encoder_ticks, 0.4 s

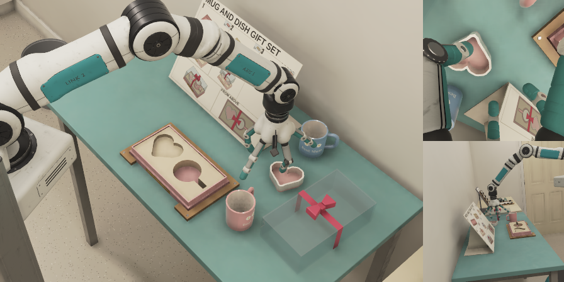R joints 42 66 69 0 46 -99, 547 -432 99, -1 1 -100, 55 84 1, 93, tips 0 -54 147, 113 -36 129, 32 44 147, -32 44 147, -113 -36 129. Torso joints 869. Base. Camera -552 -773 1402, 61 29 -74, 44 -90 1
2522,2793,2833,2051,2574,924,93,0,-54,147,113,-36,129,32,44,147,-32,44,147,-113,-36,129,869,0,0,2048

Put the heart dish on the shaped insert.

2541,2903,2679,2047,2608,900,93,0,-54,147,113,-36,129,32,44,147,-32,44,147,-113,-36,129,870,0,0,2048
